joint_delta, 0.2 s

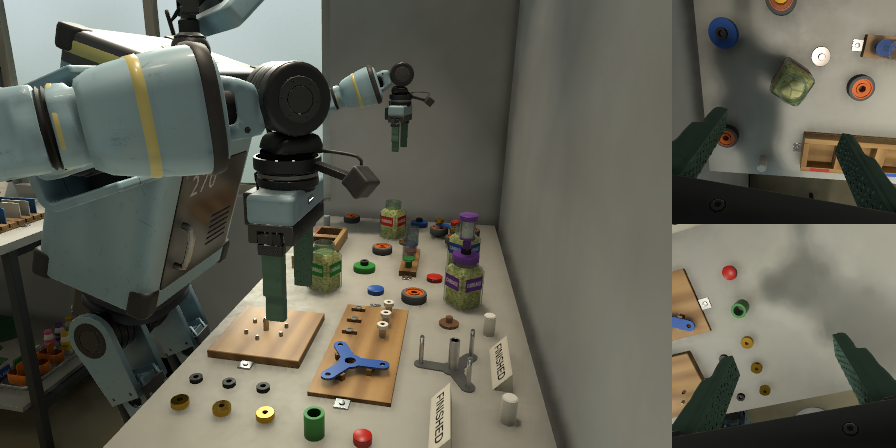R joints 126 77 -99 118 -82 96 -139, 388 -392 266, -1 1 -100, 0 -100 -1, 80. L joints 75 84 -37 77 81 -109 -17, 382 659 292, 0 1 -100, -13 -99 -1, 92. Torso joints 472. Base. Camera 559 -873 494, -23 93 -28, 97 24 0

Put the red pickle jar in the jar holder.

R499498499498500500500500 L389603445585612654437500 B500500500
